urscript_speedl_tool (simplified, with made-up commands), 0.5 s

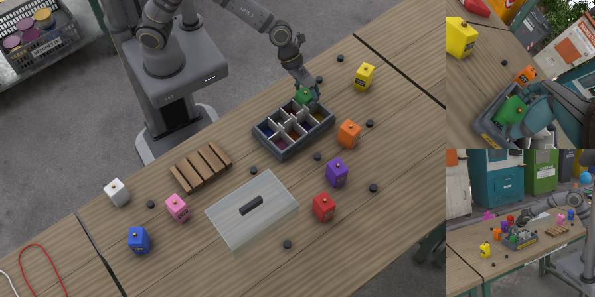R 130 1203 899, -1 100 -1, 62 0 -79, 57, tips 13 4 104, 20 73 105, 5 73 106. Base. Camera 1285, -9 85 51, 99 10 0

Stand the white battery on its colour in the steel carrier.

speedl(in_tool([-0.031, -0.001, -0.061, 0.00, 0.00, 0.00]), a=5)
rq_move(73)
set_thumb([0.000, 0.003, 0.000])
set_index([0.000, 0.000, 0.000])
set_middle([0.000, 0.000, 0.000])
set_base([0.000, 0.000, 0.000])
